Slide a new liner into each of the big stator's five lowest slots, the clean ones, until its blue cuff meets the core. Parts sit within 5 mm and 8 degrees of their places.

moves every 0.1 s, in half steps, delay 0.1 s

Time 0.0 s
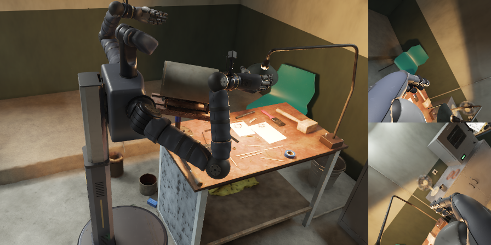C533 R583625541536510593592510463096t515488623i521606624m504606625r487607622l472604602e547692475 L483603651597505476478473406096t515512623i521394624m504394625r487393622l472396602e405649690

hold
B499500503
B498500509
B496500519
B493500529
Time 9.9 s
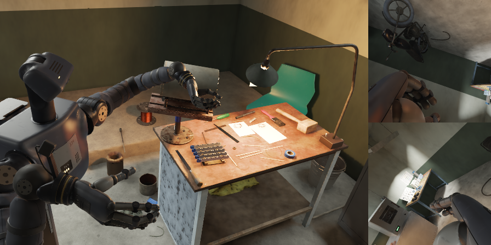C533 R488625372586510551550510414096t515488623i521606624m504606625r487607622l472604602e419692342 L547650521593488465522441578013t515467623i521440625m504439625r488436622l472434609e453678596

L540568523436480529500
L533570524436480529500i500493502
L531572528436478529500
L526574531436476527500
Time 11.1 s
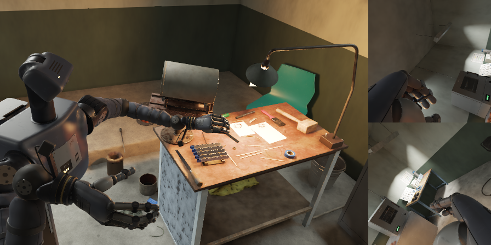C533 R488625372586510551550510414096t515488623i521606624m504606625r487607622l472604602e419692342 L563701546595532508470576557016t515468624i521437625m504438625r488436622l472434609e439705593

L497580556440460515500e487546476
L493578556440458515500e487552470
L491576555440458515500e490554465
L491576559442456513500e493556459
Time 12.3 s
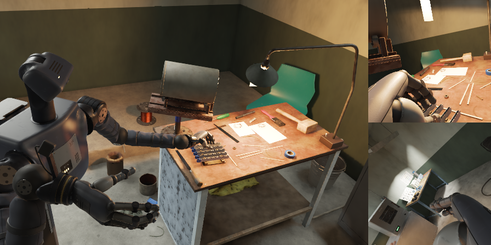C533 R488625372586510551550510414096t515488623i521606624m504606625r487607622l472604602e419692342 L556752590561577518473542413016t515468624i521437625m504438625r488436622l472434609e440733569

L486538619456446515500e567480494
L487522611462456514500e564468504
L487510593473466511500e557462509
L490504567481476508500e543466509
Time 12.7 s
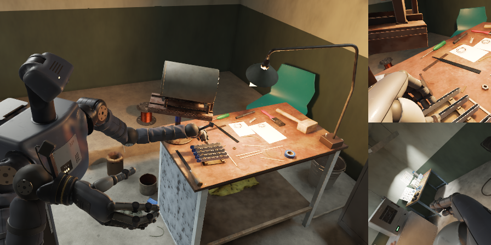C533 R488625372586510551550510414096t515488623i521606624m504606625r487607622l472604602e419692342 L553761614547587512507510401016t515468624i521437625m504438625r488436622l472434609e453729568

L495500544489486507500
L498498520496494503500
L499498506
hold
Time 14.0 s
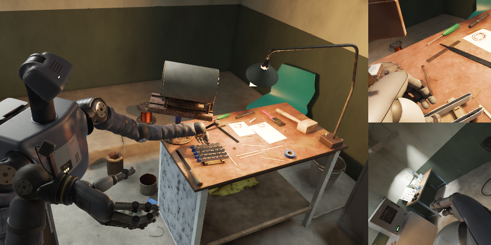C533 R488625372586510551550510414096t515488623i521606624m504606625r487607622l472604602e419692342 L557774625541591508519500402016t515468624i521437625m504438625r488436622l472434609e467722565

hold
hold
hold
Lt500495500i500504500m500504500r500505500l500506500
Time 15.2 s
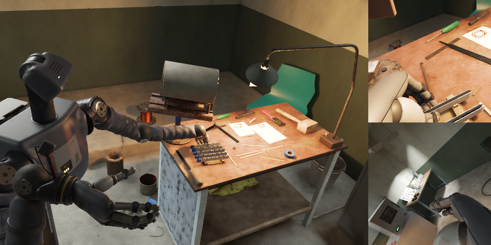C533 R488625372586510551550510414096t515488623i521606624m504606625r487607622l472604602e419692342 L557776625542591508519500402005t515464625i521444626m504444626r487446622l473446610e468721564

Li499507498
L500494500t501486495i499508497m500505498r501503499
L500484498i500509497r501504498
L500470500
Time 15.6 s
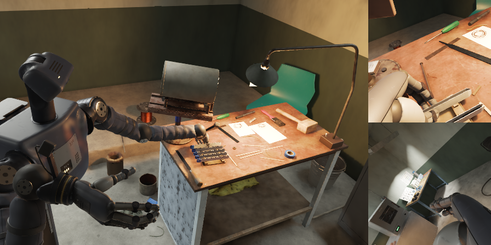C533 R488625372586510551550510414096t515488623i521606624m504606625r487607622l472604602e419692342 L557776625542591508519500402002t516461624i521442626m504444625r487446622l473447610e468721564

L498456500t500487496r500503499
L498460500
L500480500
hold
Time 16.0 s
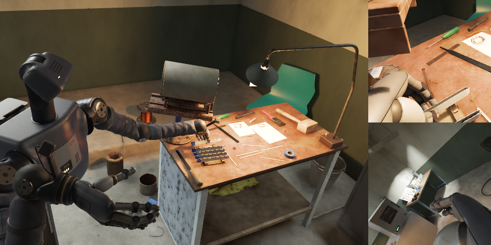C533 R488625372586510551550510414096t515488623i521606624m504606625r487607622l472604602e419692342 L557768624542591508519500402002t516461624i521443625m504445625r487448622l473447610e466722566

hold
L480494483500504502500
L454488464498510502500t499488495i499508497m501503498
L432484449498514502500
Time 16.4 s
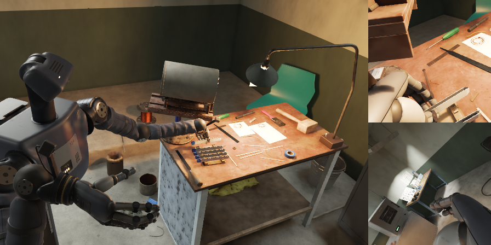C533 R488625372586510551550510414096t515488623i521606624m504606625r487607622l472604602e419692342 L556767623541591508518500402002t516461624i521443625m504445625r487448622l473447610e464723566

L418478442498516502500t499489496e395540518
L414472441496516502500e395530518
L414468443496516503500i500507498m500502499e402520512
L413460449496518503500t499489497
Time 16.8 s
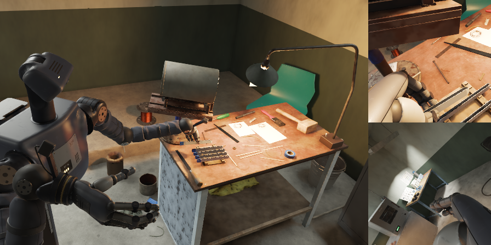C533 R488625372586510551550510414096t515488623i521606624m504606625r487607622l472604602e419692342 L539763611541591502508499400003t516462624i521443625m504445625r487448622l473447610e442732570

L412452457496518503500
L412442465495518505500
L413438471495518505500
L416434480497516506500e432486514
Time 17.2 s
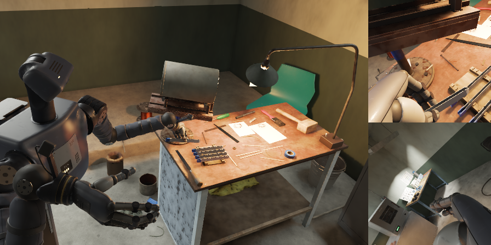C533 R488625372586509551550510414096t515488623i521606624m504606625r487607622l472604602e419692342 L520752602538592494495496400003t516462625i521443626m504445625r487448622l473447610e424733572

L417430488499516506500e438480517
L418428494499516506500e444480513
L419428500499516506500
L420428509501514506500t498490496
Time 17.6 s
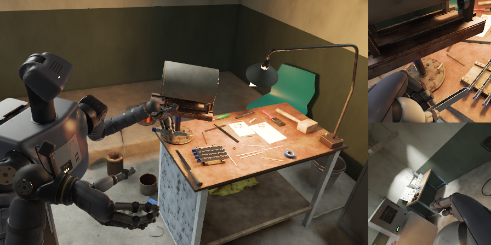C533 R488625372586510551550510414096t515488623i521606624m504606625r487607622l472604602e419692342 L501737599534594489483495402003t516462625i521443626m504445625r487448622l473447610e410730574

L419428516503512506500
L420430525505512505500
L420434533507512505500e459478507
L420440543510508503500e457476505
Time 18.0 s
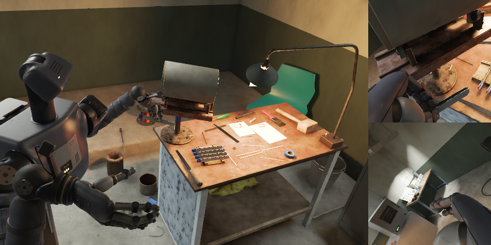C533 R488625372586510551550510414096t515488623i521606624m504606625r487607622l472604602e419692342 L484722602529595489473497404003t516462624i521443626m504445625r487448622l473447610e401726576

L422444549514506502500
L423448555520504500500
L428452562524504499500
L435456569529502497500
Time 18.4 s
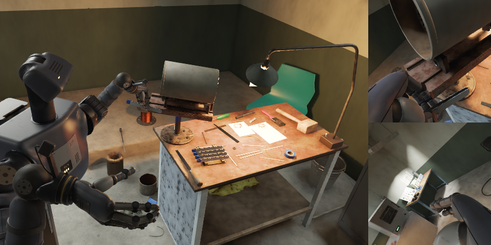C533 R488625372586510551550510414096t515488623i521606624m504606625r487607622l472604602e419692342 L467709613527596498468507405003t516462624i521443626m504445625r487448622l473447610e391722575

L445458576533500496500
L464464580535498494500
L484468581535496490500
L505474579538496488500
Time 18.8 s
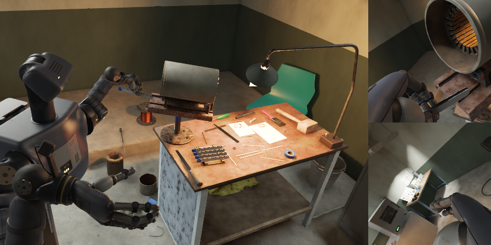C533 R488625372586509551550510414096t515488623i521606624m504606625r487607622l472604602e419692342 L455699630531593520468530410003t516462624i521443626m504445625r487448622l473447610e386722572

L521478577537496490500
L528482566531496492500
L530488550523498493500
L527494527515498494500
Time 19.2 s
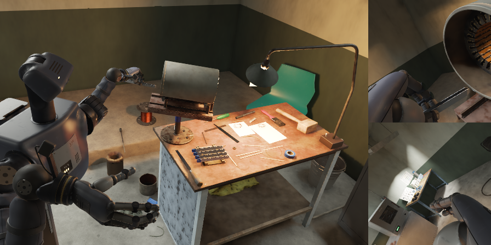C533 R488625372586510551550510414096t515488623i521606624m504606625r487607622l472604602e419692342 L458694647536583543473554420003t516462624i521443626m504445625r487448622l473447610e390724572

L521498507
L512500497
L504500498
hold
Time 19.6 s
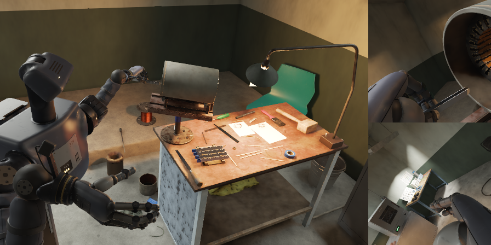C533 R488625372586510551550510414096t515488623i521606624m504606625r487607622l472604602e419692342 L463693651538579549475560424003t516462624i521443626m504445625r487448622l473447610e393726572

hold
L516506502498502500500e503496504
L532510504e513496510
L538510505498500498500e521500511
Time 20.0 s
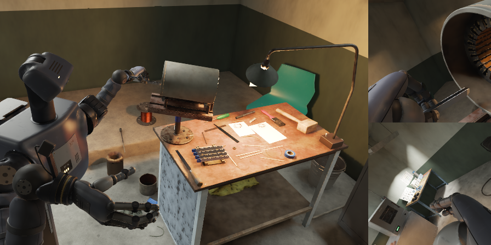C533 R488625372586509551550510414096t515488623i521606624m504606625r487607622l472604602e419692342 L465694651538579548475559423003t516462624i521443626m504445625r487448622l473447610e394726573

L540512505496500498500
L548510502
L553506498
L534502498
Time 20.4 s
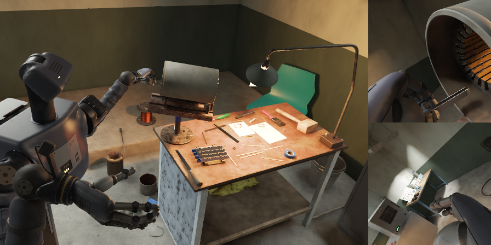C533 R488625372586510551550510414096t515488623i521606624m504606625r487607622l472604602e419692342 L475696652539579547475558422003t516462624i521443626m504445625r487448622l473447610e399726575

hold
hold
Lt498490497i500507497m500501500
hold
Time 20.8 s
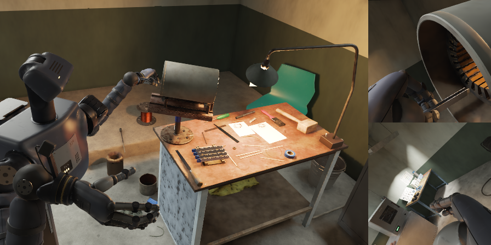C533 R488625372586510551550510414096t515488623i521606624m504606625r487607622l472604602e419692342 L478696652539579547475558422003t516462624i521443626m504445625r487448622l473447610e402726577

hold
L504500500
L506502503500502498500
L510502503
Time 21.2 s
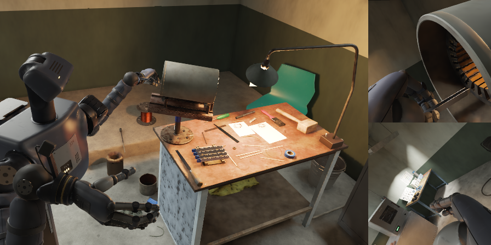C533 R488625372586510551550510414096t515488623i521606624m504606625r487607622l472604602e419692342 L478696652539579547475558422003t515462625i521444625m504445625r487448622l473447610e402726577

L510502501
L510500499
L508500499
L508500499
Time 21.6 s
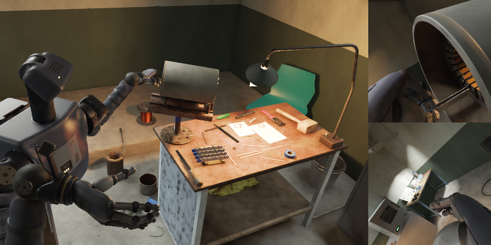C533 R488625372586510551550510414096t515488623i521606624m504606625r487607622l472604602e419692342 L480697652540579546475558423003t515462625i521444625m504445625r487448622l473447610e404726577

L508500499
L508502501
L510502499
L514502500
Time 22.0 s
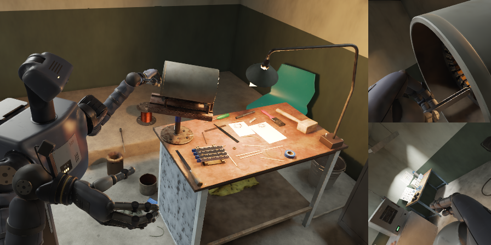C533 R487625372586509551550510414096t515488623i521606624m504606625r487607622l472604602e419692342 L482697652540579547476558422003t514463625i521444625m504445625r487448622l473447610e405726577

L516502498
L500500498t502489496
hold
Lt504488496
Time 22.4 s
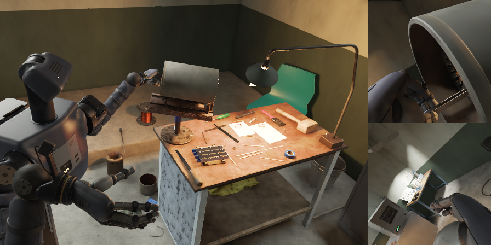C533 R488625372586510551550510414096t515488623i521606624m504606625r487607622l472604602e419692342 L482697652540579546475558422003t512463624i521444625m504445625r487447622l473447610e405726578

hold
hold
hold
R502500500 L492500501
L482500500t505488496
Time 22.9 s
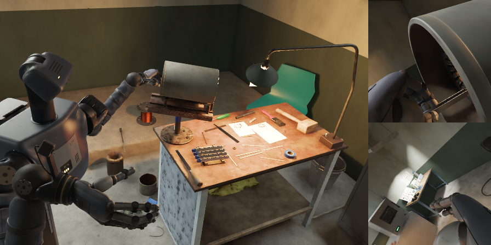C533 R488625372586510551550510414096t515488623i521606624m504606625r487607622l472604602e419692342 L482697652540579546475558423004t513463624i521444625m504445625r487448622l473447610e405726577

L478498501
L480498502
L488500501
hold
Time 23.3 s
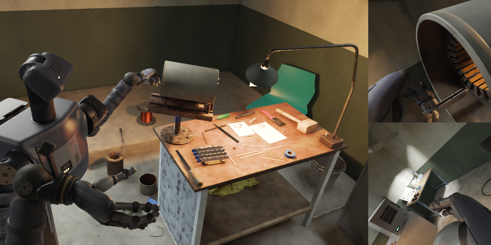C533 R488625372586510551550510414096t515488623i521606624m504606625r487607622l472604602e419692342 L478697652540579546475558423003t515462624i522443625m504445625r487448622l473447610e403726576

hold
L502498500500498502500
R498500500 L506498499497498506500
L510496499493496507500
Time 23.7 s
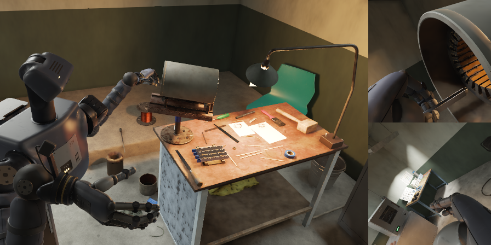C533 R488625372586510551550510414096t515488623i521606624m504606625r487607622l472604602e419692342 L478697652540579547475558422003t515462624i522443625m504445625r487448622l473447610e403726576

L512496499495496505500
L512500499
L512500499
L510500499
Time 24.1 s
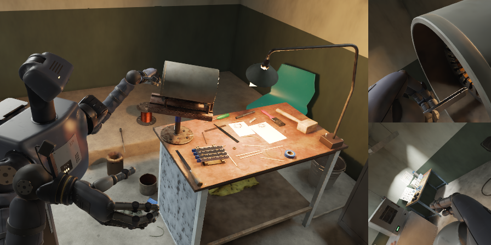C533 R488625372586510551550510414096t515488623i521606624m504606625r487607622l472604602e419692342 L480696652536582545475555420003t515462624i522443625m504445625r487448622l473447610e405724579

L510500499
L510502499
L510502499
L510500499
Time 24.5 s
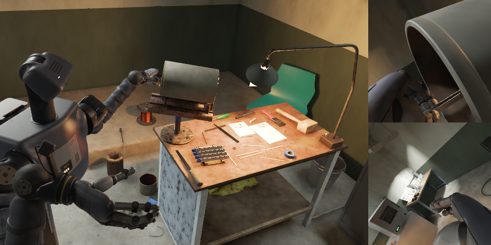C533 R488625372586510551550510414096t515488623i521606624m504606625r487607622l472604602e419692342 L482696652535582545475555420003t515462624i522443625m504445625r487448622l473447610e407724580

L510500499
L510500499
L508500501
hold
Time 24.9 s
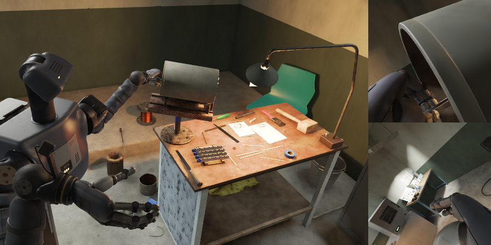C533 R488625372586510551550510414096t515488623i521606624m504606625r487607622l472604602e419692342 L485697652536582545475555420003t515462624i522443625m504445625r487448622l473447610e408724580

hold
Lt504489497i499507498m500502499r501502499
hold
hold
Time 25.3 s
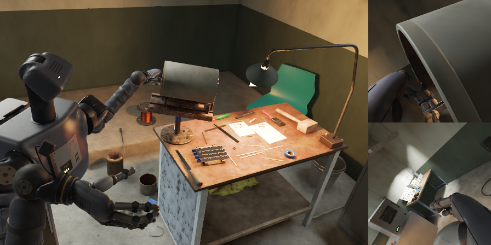C533 R488625372586510551550510414096t515488623i521606624m504606625r487607622l472604602e419692342 L485697652536582545475555420003t515462624i521443625m504445625r487448622l473447610e408723580

hold
L498500500
hold
hold
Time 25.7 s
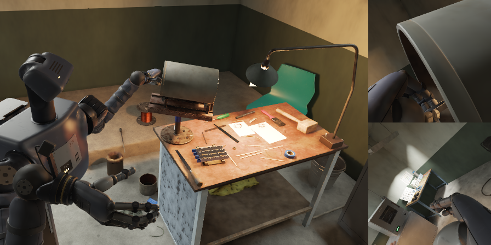C533 R488625372586510551550510414096t515488623i521606624m504606625r487607622l472604602e419692342 L485697652536582545475555420003t516462624i521443625m504445625r488448622l473447610e408724580

L512500499
L524502499
L530502500
L528502499e511492509
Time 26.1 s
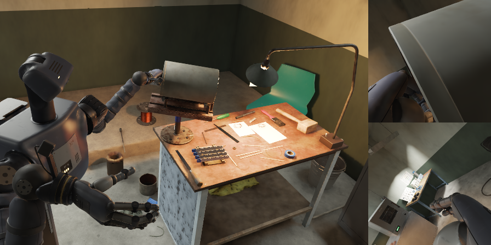C533 R488625372586510551550510414096t515488623i521606624m504606625r487607622l472604602e419692342 L488697652536582545475555420003t517462624i521443625m504445625r488448622l473447610e410723581

L518502500t501490496r500501499
L508502499t501492497i499506498r500501500
L504498500t500497499i500502499m500501499r500501500
L502498500t500501500i500499500m500499500r500499500l500499500
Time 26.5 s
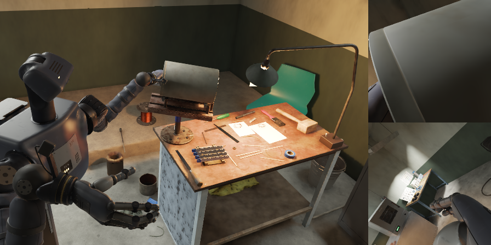C533 R488625372586510551550510414096t515488623i521606624m504606625r487607622l472604602e419692342 L492697651536582545475555420003t516462624i521443625m504445625r488448622l473447610e412722582

Lt500502500i500498500m500497500r500497500l500497500
Lt500503500i500497500m500496500r500496500l500496500
Lt501504500i500496500m500495500r500495500l500495500
Lt500505500m500495500r500491500l499491500
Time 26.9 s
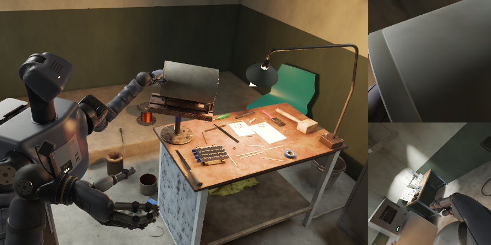C533 R488625372586510551550510414096t515488623i521606624m504606625r487607622l472604602e419692342 L492697651536582545475555420009t516465624i521440625m504442625r488445622l473444609e412722582

Ll500493500
Lt499502500l500494500
hold
L496500500t499500500
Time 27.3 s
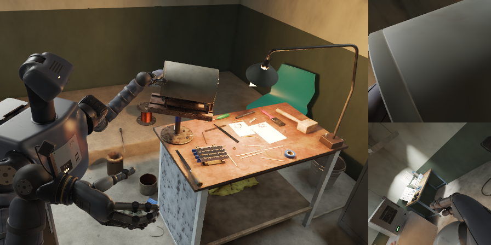C533 R488625372586510551550510414096t515488623i521606624m504606625r487607622l472604602e419692342 L492697651536582545475555420016t516469624i521438626m504438625r488437622l473435610e412722582

L478496499
L456490499
L430490500498502500500
L407490501496504500500
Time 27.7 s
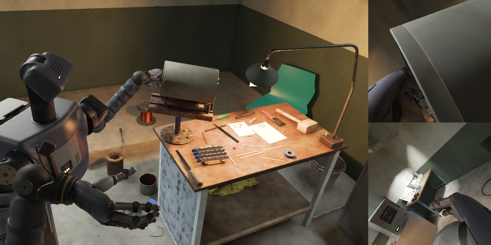C533 R488625372586510551550510414096t515488623i521606624m504606625r487607622l472604602e419692342 L485696651536582545475555420016t515469624i521438626m504438625r488437622l473434610e409723581

L391492503494504499500e435506472
L389498503496504498500e431504468
L413512504496504498500
L445526505
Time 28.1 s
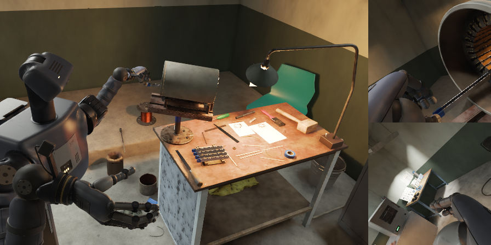C533 R488625372586509551550510414096t515488623i521606624m504606625r487607622l472604602e419692342 L462695652538583541473553419016t515469624i521438626m504438625r488437622l473434610e396724575

L475532505498502500500
L493530505498502500500
L502516502
hold
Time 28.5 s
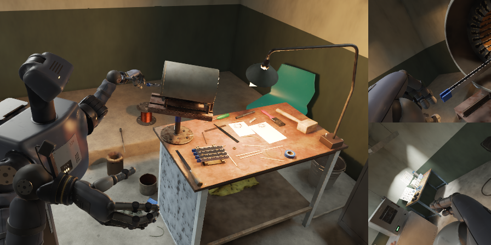C533 R488625372586510551550510414096t515488623i521606624m504606625r487607622l472604602e419692342 L458701653539583539472551419016t515469624i521438626m504438625r488437622l473434610e391727570

L500500500
hold
L502500500
L512500497
L525500493
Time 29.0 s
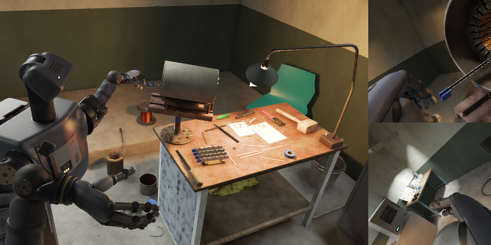C533 R488625372586510551550510414096t515488623i521606624m504606625r487607622l472604602e419692342 L458701653539583539472551419016t515469624i521438626m504438625r488437622l473434610e392727570

L535496492
L543492493
L559490493
L567492494500502500500
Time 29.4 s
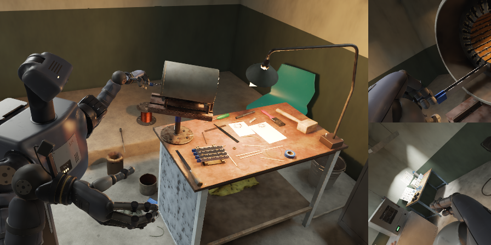C533 R487625372586509551550510414096t515488623i521606624m504606625r487607622l472604602e419692342 L466700651539583539472551419016t515469624i521438625m504438625r488437622l473434610e395727572

L575496495
L577500495
L573504495
L565504498
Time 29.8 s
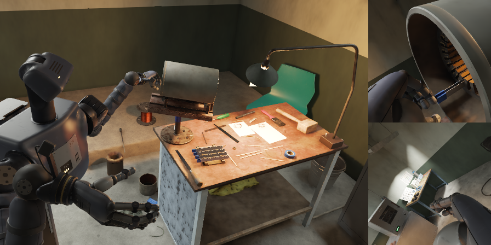C533 R488625372586510551550510414096t515488623i521606624m504606625r487607622l472604602e419692342 L483700650540583539471551419016t515469624i521438626m504438625r488437622l473434610e405726577

L546504500
L531502498e513494508
L522502499e507494507
L516502500
